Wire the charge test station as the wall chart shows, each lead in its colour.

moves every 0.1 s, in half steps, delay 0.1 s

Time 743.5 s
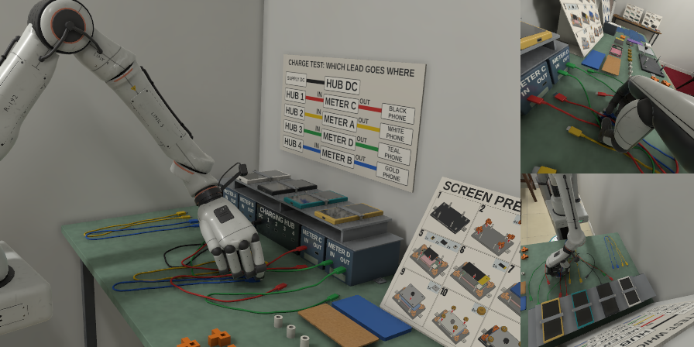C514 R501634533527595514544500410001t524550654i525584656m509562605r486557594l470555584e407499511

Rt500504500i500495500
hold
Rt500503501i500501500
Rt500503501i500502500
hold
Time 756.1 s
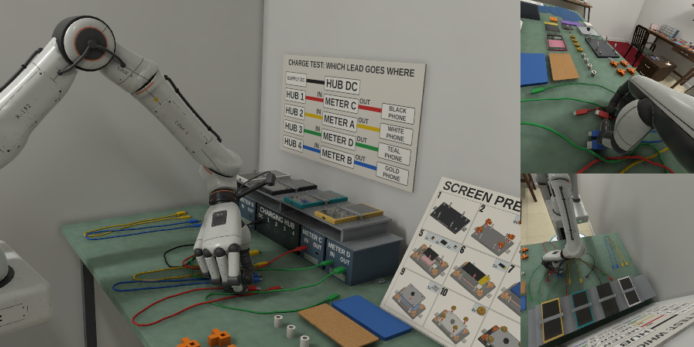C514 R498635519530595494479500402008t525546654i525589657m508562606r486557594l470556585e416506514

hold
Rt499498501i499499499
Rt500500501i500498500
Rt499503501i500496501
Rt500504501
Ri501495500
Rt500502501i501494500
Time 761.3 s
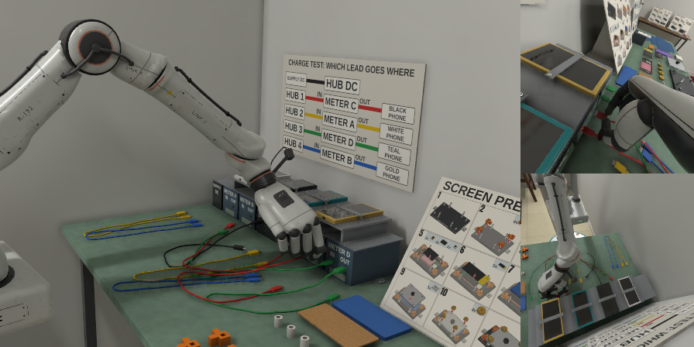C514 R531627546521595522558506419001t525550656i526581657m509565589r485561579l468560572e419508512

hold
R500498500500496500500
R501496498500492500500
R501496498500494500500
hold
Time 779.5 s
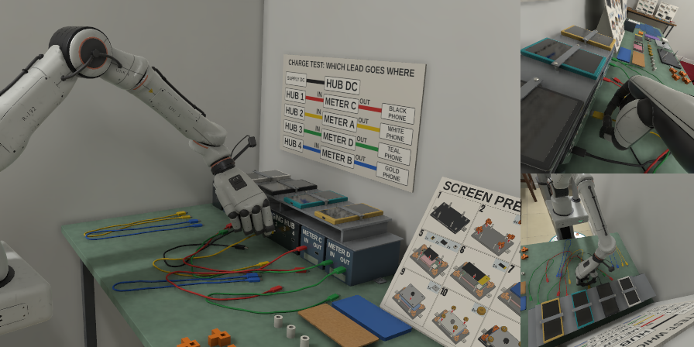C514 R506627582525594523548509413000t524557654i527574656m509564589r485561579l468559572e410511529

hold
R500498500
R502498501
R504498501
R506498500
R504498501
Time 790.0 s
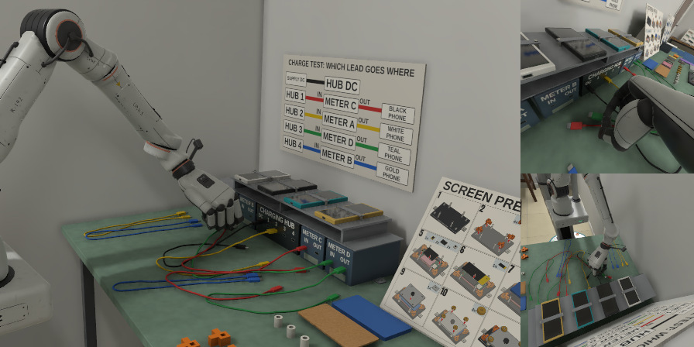C514 R481630597517595526583501444000t525554655i527571657m509564589r485560580l469559572e397503528

Rt501519490
R509484489499502498500
R521466478499508498500
R530460465502514499500t502519490
R536464459501520498500
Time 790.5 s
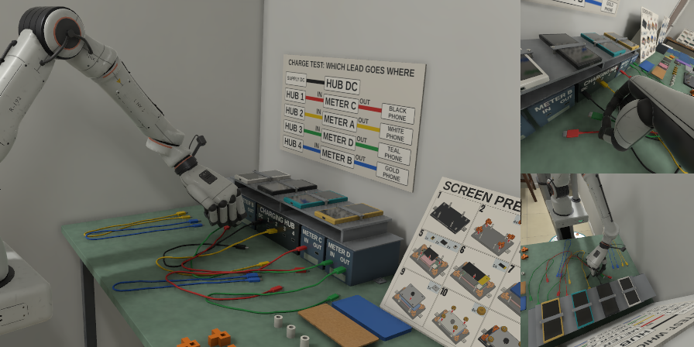C514 R484626593519595525580500440000t525554655i527571657m509564589r486561579l469559572e397502527

R541478455501526496500
R543490455501530496500
R543498455501532496500
R543500455499534496500
R543502455499532496500
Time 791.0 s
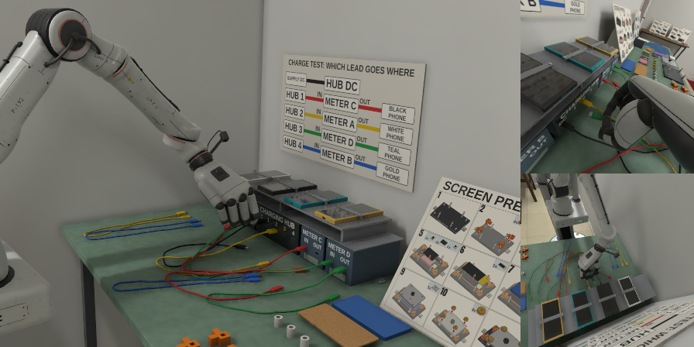C514 R497622580528594519559498419000t525554655i527571657m509564589r486561579l469559572e402504526

R543508455499528496500
R541516461499518496500
R539520470499510496500
R532518487
R523514502
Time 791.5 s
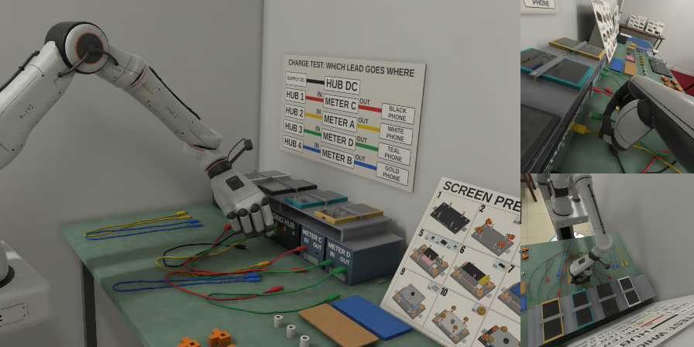C514 R509626571533593514546497411000t525554655i527571657m509564589r486561579l469559572e410510527

R514508506
hold
hold
hold
hold
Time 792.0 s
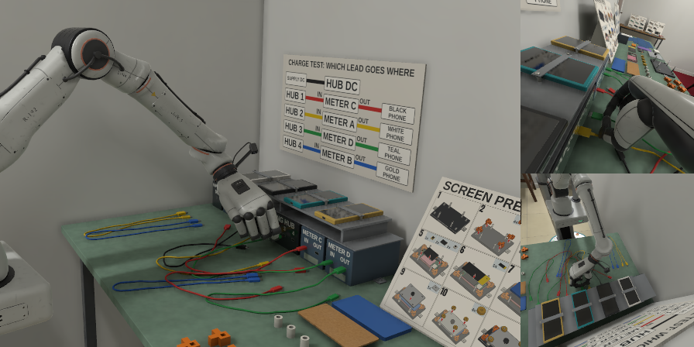C514 R510627572533593514546496411000t525554655i527571657m509564589r486561579l469559572e411512528

R499498502496500495500
R499498504492500492500
hold
hold
hold
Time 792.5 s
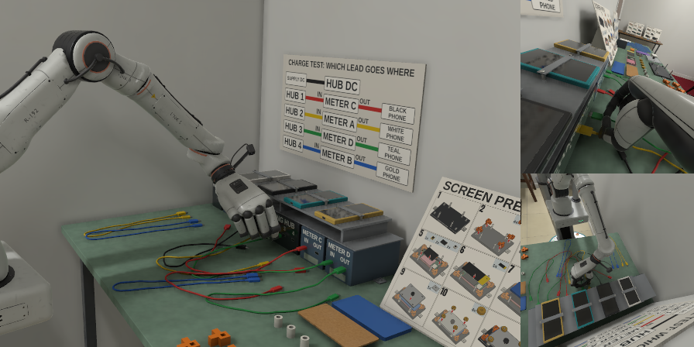C514 R511627573536593510546491412000t525554655i527571657m509564589r486561579l469559572e411513530

hold
hold
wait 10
R502498499
R504498499
R506500500
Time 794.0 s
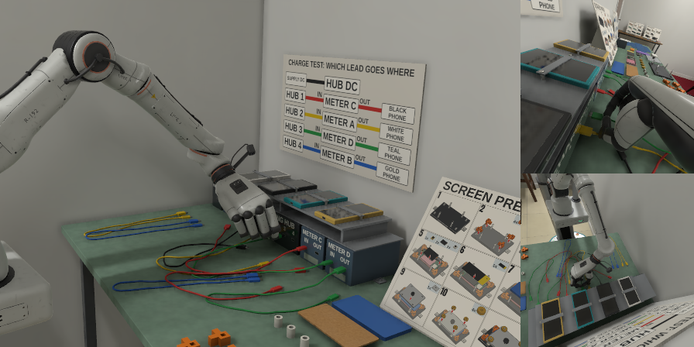C514 R511627573536593510546492412000t525554655i527571657m509564589r486561579l469559572e411513530

R507498502
hold
Rt501517491i503484489
R500498500t501518490i503483488
Rt501514493i502487491m500500499
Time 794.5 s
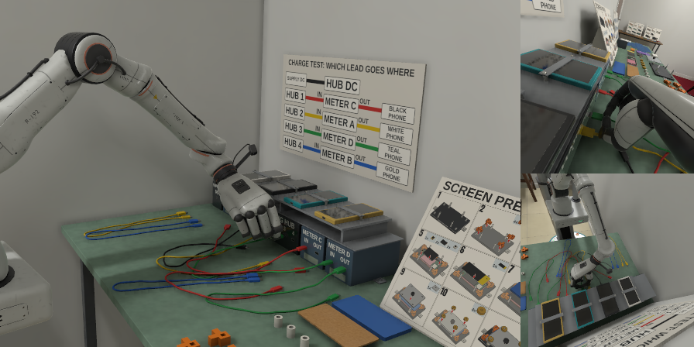C514 R512627573536593510546492412000t525554655i527571657m509564589r486561579l469559572e412514531

Rt501510496i502490494r500501499l500501499
R502498501502500501500t501512494i502489492
R505498503505500503500t500514493i501487491l501500500
R507498502507502504500t500516492i501485490m500500501
R507500502508502506500t502517491i504483489r499500501
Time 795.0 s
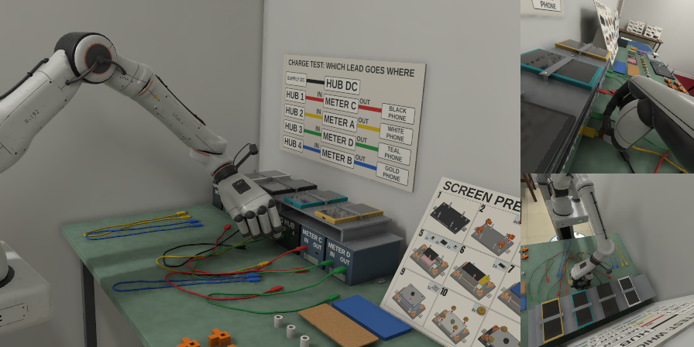C514 R512628574535593512546494411000t525554655i527571657m509564588r486562578l468560571e412514530

Rt502519490i504482487
hold
R505498503502500499500
hold
R504496501
hold
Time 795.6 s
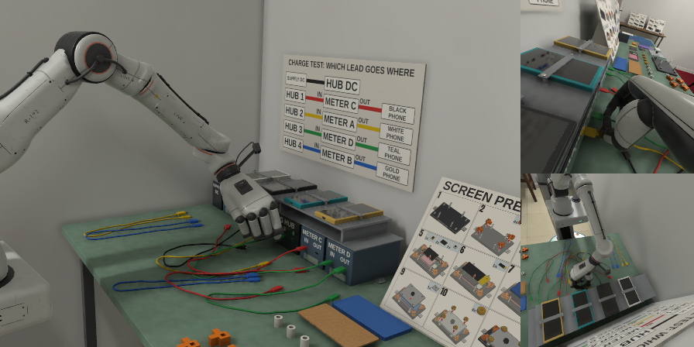C514 R512628574533593515545498411000t525554655i527571657m509564589r485562579l469560572e412513529

R507498504
R508498506
R508498506
hold
hold
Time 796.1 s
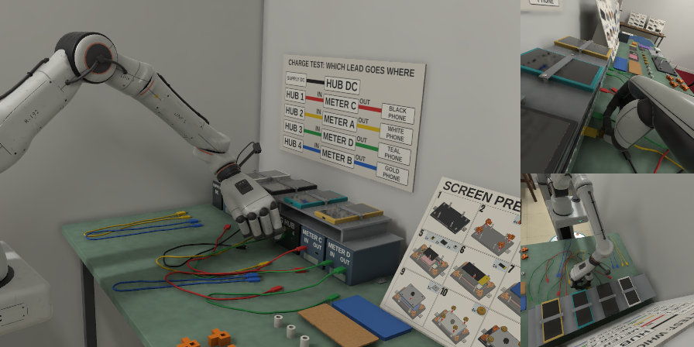C514 R513628574533593515545498411000t524555655i527571657m509564589r485562579l469560572e413514530

hold
R510496506
R512496507
hold
hold
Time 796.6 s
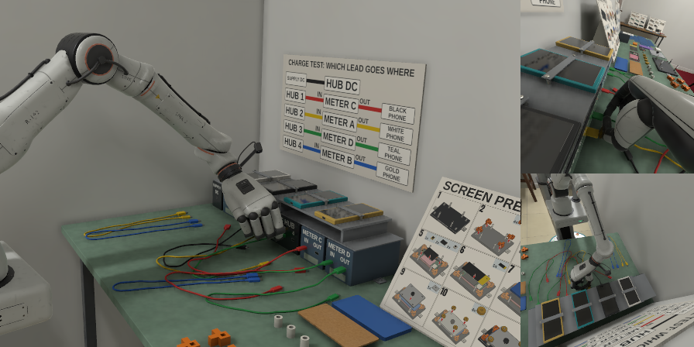C514 R514628575533593515545498411000t525555655i527571657m509564589r485562579l469560572e413514530

hold
R503498497t502516491i503485489m500499501r500499501l501499501
R500498494t501507495i501496494m500497505r500500504l501498505
R500498494t500497499i499509499m500498513r501495508l501497509
Rt500493500i498514500m500499509r500498507l501498507
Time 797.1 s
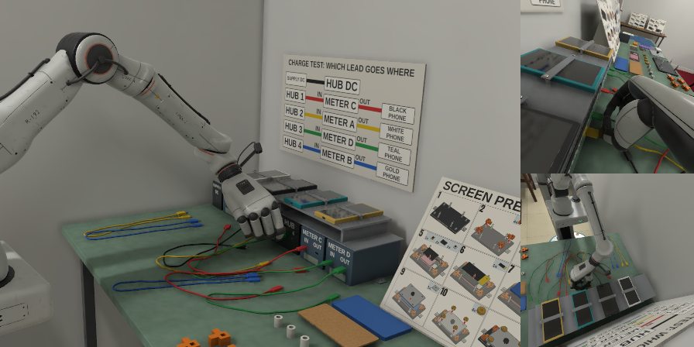C514 R514628574534593515545498411000t525554654i527573655m509561595r486560584l469557577e413514529

R495498497498504507500t500492501i498514502
R490500501497506513500t500494501i499507501m499500503r500500503l500500502
R490500503499506511500t500498500r500500503l500500502
R496500501501502504500t500501500m500500503r500500503l500500502
Ri500499500m500500503r500500503l501500502
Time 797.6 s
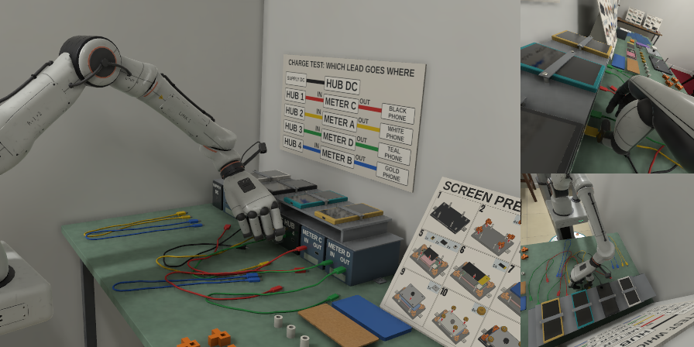C514 R512628575528595513542500409006t525547654i525586657m509561602r486558590l469556582e414515530

Rm500501503r500500503
Rr500499502l501499501
R487486506500496500500t500501500
R466466520500490500500t500504498i500496498m500500498r500500499l500500499
R447460532500480500500t500501499i500498499m500500501r500500501l500500501
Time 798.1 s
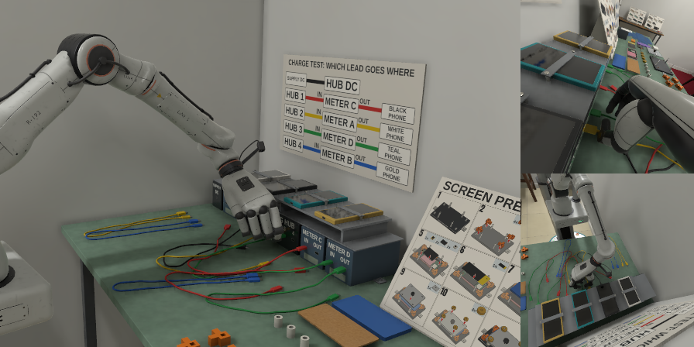C514 R509625577527595514546500411003t525549654i525585656m509562604r486557593l470556584e411512529

R440474538500470500500t500503499i501496499m500500498r500500498l500500499
R440490538500466500500t500499501i500501501m500500502r500500501l501500501
R438496538500466500500
R438496538500466500500
R440498538501464502500
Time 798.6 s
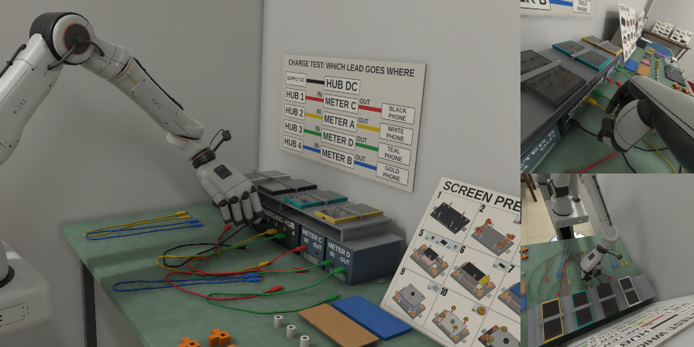C514 R493622587523595521568499427002t525550654i526585656m509561605r486557593l470556584e402504527

R442504537501466502500
R442512537501470502500
R447522534501478502500
R458528526502486499500
R471526516502492499500
